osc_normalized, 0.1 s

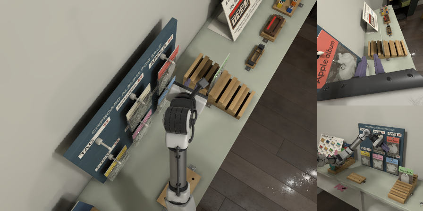R 810 -185 317, 32 -73 -60, -94 -31 -12, 21. Base. Camera 606 187 1162, 26 -27 -93, -73 -68 0

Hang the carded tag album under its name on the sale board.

[-0.023, -0.094, -0.102, -0.021, 0.040, -0.056, 0.55, 0.000, 0.000, 0.000]
